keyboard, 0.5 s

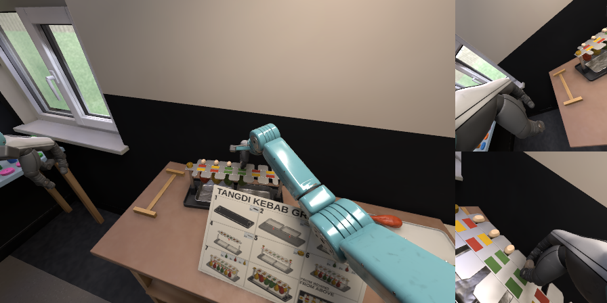R 57 465 552, -16 99 2, -3 -2 100, 8, tips 15 31 124, 15 63 125, 7 45 63. L -414 309 318, 0 100 0, 10 0 -99, 20, tips 15 -22 124, 15 -71 126, 6 -43 74. Base. Head -6 36. Camera 643, 0 59 81, 100 0 0

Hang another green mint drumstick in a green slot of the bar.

R> z8 thumb 0 -10 0 index 0 10 0 middle 0 -1 3
